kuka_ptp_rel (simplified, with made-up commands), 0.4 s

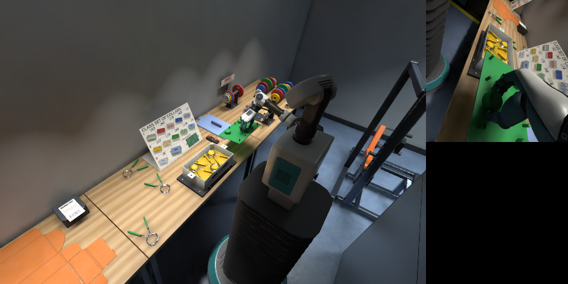R joints 17 54 89 91 -94 -69, 415 -419 184, 1 3 -100, 25 97 3, 35, tips 15 21 124, 25 72 126, 6 70 126, -10 42 56, -22 42 51. Torso joints 430. Base. Camera -119 689 1099, 44 -61 -65, -78 -62 5

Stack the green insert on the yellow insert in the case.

PTP_REL {A1 -0.30, A2 -0.04, A3 1.38, A4 -0.24, A5 0.22, A6 1.13}
GRIP(21.0)
SET_base({forward 0.0, left 25.4, turn_left 0.11})
